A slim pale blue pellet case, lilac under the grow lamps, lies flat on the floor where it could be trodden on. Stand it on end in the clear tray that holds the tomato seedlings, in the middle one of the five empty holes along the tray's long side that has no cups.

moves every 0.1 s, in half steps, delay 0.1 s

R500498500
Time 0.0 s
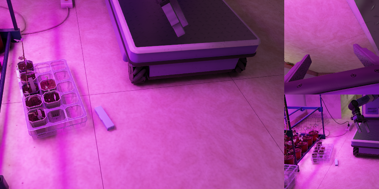C545 R540609429558573463524529593110e536540530

R500504500
R500514500e500516500
R500522500e500526500
R500518500e501524502
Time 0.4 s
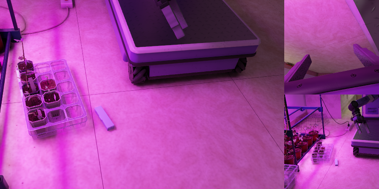C545 R541611429558573463524529593110e536541530

hold
hold
hold
hold
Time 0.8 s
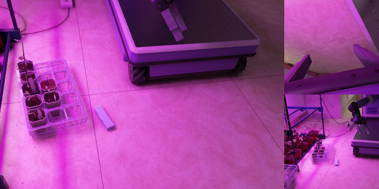C545 R540613429558573463524529593110e536544530

R490506495502502499460
R477512489504508500460
R459524481507514502460
R439536474509520501479
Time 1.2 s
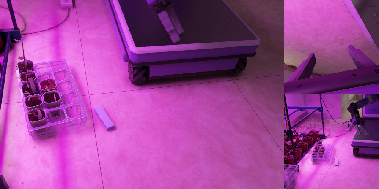C545 R537615428556574462527527592074e536545529

R424548468513526501500
R414556464516528503500
R411560463516530503500e477530444
R412562464516532503500e479528444
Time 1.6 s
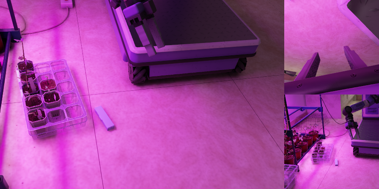C545 R520626420548578460544518588064e532552519

R412566464516532503500e482528440
R414568464517532504500e482526434
R417572465517532504500e481522432
R420574468517532504500e479520431
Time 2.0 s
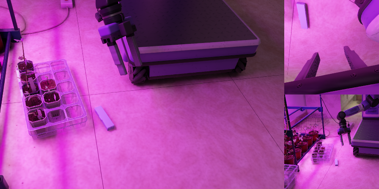C545 R501641413538583459564508577064e527558505

R422574469517532504500e476514430
R428572471515532505500e470508432
R438564476512528504500
R451552482510522505500
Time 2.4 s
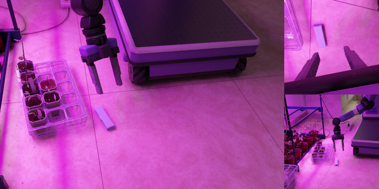C545 R486657406528588462579501561064e521561489

R465534487506512504500
R478518493
R488506496501502502500
hold
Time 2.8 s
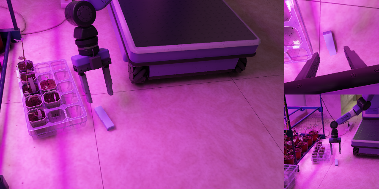C545 R480664404525590463584499555064e516560481

R498498501
hold
hold
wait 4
R498512505500500500484
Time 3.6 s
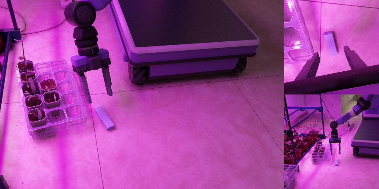C545 R479664404524590463584500554064e516560480

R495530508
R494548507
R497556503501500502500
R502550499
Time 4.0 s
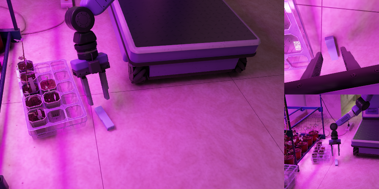C545 R478671405524590463584499554048e514559476

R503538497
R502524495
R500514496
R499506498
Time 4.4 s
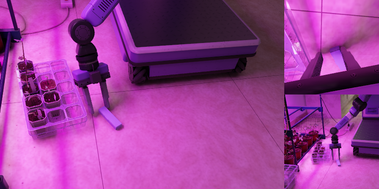C545 R479680405524590463584500554048e511558466

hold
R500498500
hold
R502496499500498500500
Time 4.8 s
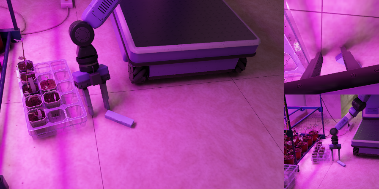C545 R479681404524590463584500554048e511558464

R503486501500496500500
R503474501501492502500
R506476500501480502500
R511484496501470502500
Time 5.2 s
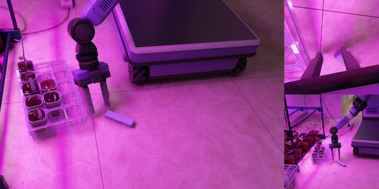C545 R479677404525590465581501559048e512559468

R516490492503466503500
R518494491503466503500
R522500492503466503500
R522504490501466504500
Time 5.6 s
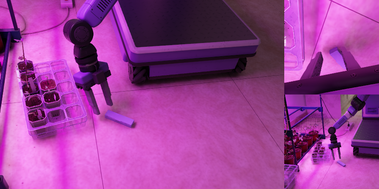C545 R483676403531592474564501577048e509557465

R520508490501468504500
R519510493503472503500
R516512496503478501500
R509512497501482502500
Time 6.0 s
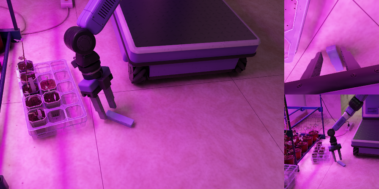C545 R487678401533593483544501590048e507555457

R506510498501488502500
R504508499
R502504499500498500500
hold
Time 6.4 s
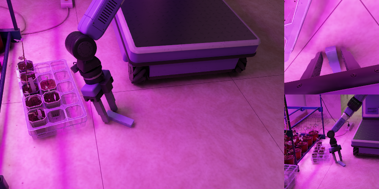C545 R489681401534593486538500593048e508554449

hold
hold
R500498500500500500474
hold
hold
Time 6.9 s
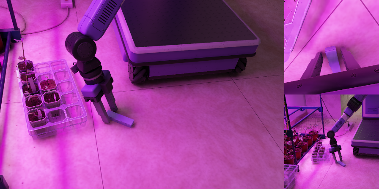C545 R489681401534593486537500593042e508554448

hold
hold
hold
R500490500500500500495
R498478501
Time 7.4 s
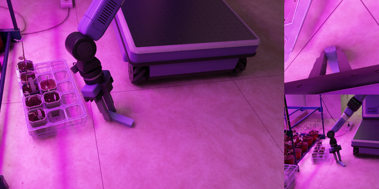C545 R489681401534593486537500593025e508554448

R493466505502500506500
R486454507504498516500
R482448509506498521500
R476442515509496529500
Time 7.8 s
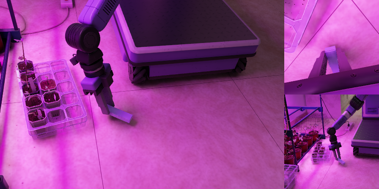C545 R486673402526596488536501593025e507555463

R467438521511494541500
R458434524515494552500
R447434530518494560500
R438434534517492562500
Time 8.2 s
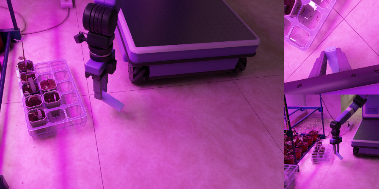C545 R478660407494600498532504595025e506554479

R434438535517492564500
R433446533517492564500
R433452531517492564500
R434458529519492563500
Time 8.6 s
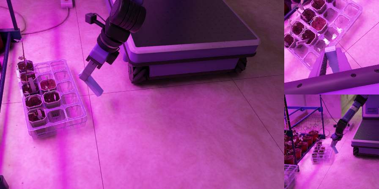C545 R464648415449586508524505597025e506553486

R441464524519494563500e505510468
R447472518516494560500e506512459
R457480510515494552500e511514455
R467488504513494540500
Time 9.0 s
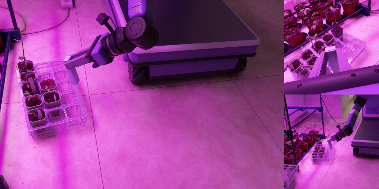C545 R452641420416553514518502598025e507554481

R477494500508496527500
R485498499503498514500
R493500498502500506500
R498500501
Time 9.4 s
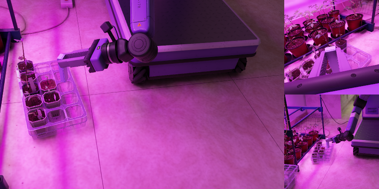C545 R447640420408537514515500599025e510557473

hold
hold
R500506500
R500518500
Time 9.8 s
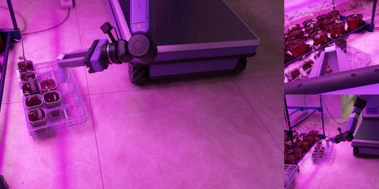C545 R447640420408537514515500599025e510557473

R500534500
R502548499500498500500
R502552499
R502552499
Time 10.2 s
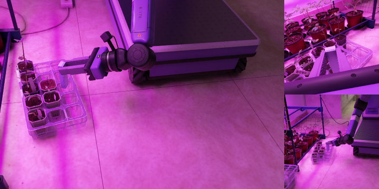C545 R447649420408536514515500599025e514560468

R500546500
R500538500
R500530500
R502524499
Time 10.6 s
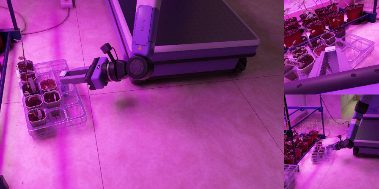C545 R447659420408536514515500599025e520563457

R500514500
R501506502
hold
hold
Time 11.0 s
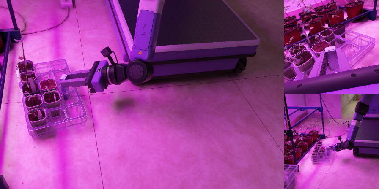C545 R447661420408536514515500599025e523563452

R502502499
hold
hold
R500498500500500500500
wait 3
R500498500500500500519
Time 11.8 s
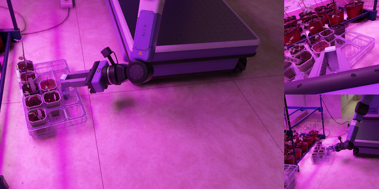C545 R447661420408536514515500599025e524563451

hold
hold
hold
hold
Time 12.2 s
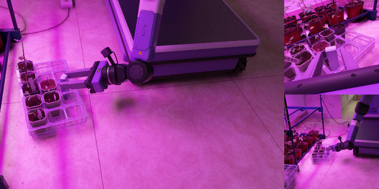C545 R447661420408536514515500599044e524563451

R506496500
R515492499499500498500
R526480495
R535464491
